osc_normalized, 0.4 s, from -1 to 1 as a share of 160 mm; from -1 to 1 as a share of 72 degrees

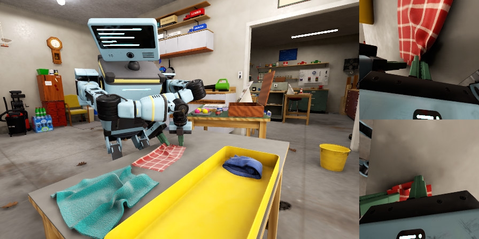R 444 127 15, -23 18 -96, 63 78 -1, 0. L 417 54 17, 55 33 -77, -66 -39 -64, 4. Base. Camera 1165 -348 302, -83 54 -18, 55 84 -2

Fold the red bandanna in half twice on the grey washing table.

[0.000, 0.000, 0.000, 0.000, 0.000, 0.000, 0.98, -0.048, -0.004, 0.003, 0.000, 0.000, 0.000, 0.89, 0.000, 0.000, 0.000]
